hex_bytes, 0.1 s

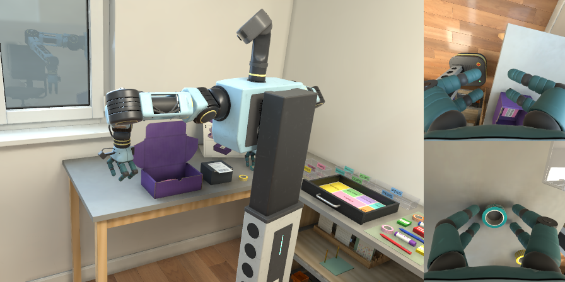R 293 742 1811, 0 100 -1, 53 -1 -85, 53, tips 18 -32 131, 19 37 131, -19 37 131, -19 -35 131. L -286 611 1261, 0 100 0, -67 0 74, 36, tips 19 26 110, 19 -26 110, -19 -26 110, -19 26 111. Base. Camera 1542, 3 32 95, 100 -9 0

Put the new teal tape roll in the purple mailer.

7FE8018078008008009A280080C8008007EF8008007EF800800811800800800800800800800AE1800800800800800800800800800800800800800800800
